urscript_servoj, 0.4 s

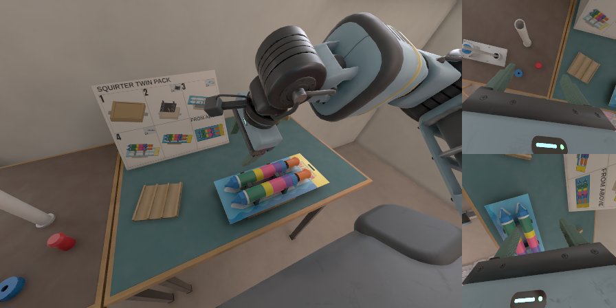R joints 135 47 -83 128 -95 89 -8, 468 -159 209, 40 9 -91, 92 -3 40, 80. L joints 145 68 -82 125 -89 99 56, 465 322 271, 41 7 -91, 1 -100 -7, 93. Torso joints 323. Base. Head -22 45. Camera 216 -31 463, 65 -27 -71, -38 -93 0
servoj([2.3637, 0.8230, -1.4513, 2.2424, -1.6660, 1.5461, -0.1315]) # right
rq_move(70) # right
servoj([2.5233, 1.1797, -1.4299, 2.1818, -1.5620, 1.7279, 0.9808]) # left
rq_move(40) # left
set_torso([0.323])
set_base([0.000, 0.000, 0.0000])
set_head([-0.3897, 0.7897])

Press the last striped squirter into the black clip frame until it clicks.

halt
